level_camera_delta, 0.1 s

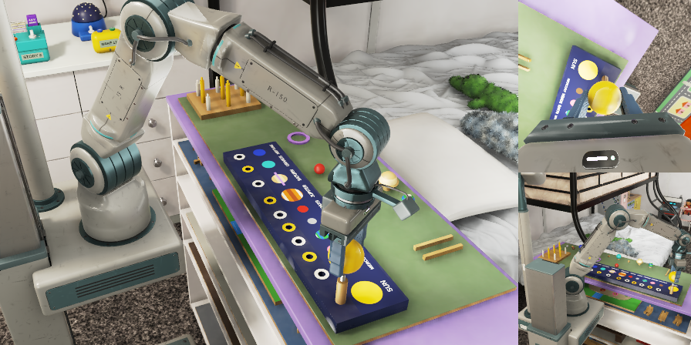R 137 616 673, 0 100 1, -60 1 -80, 55. Base. Camera 754, -1 56 83, 100 1 0

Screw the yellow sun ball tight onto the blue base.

R500502500500500500490 B500500500
